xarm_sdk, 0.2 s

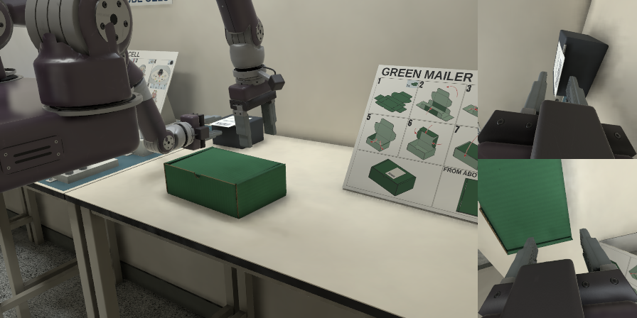R 509 -74 146, 11 0 -99, 99 -1 11, 70. L 696 266 78, 99 9 -6, -6 0 -100, 34. Base. Camera -275 -795 448, 67 67 -32, 69 -72 -6
right.set_servo_cartesian([509.0, -74.0, 145.9, 173.5, -0.1, 89.3])
right.set_gripper_position(631)
left.set_servo_cartesian([696.5, 265.7, 78.3, -93.3, 0.1, -84.7])
left.set_gripper_position(305)
base.move(0.0, 0.0, 0.0)

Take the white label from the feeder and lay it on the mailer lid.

right.set_servo_cartesian([508.9, -74.0, 145.8, 173.5, -0.1, 89.3])
left.set_servo_cartesian([703.7, 265.8, 77.9, -93.4, 0.1, -84.7])
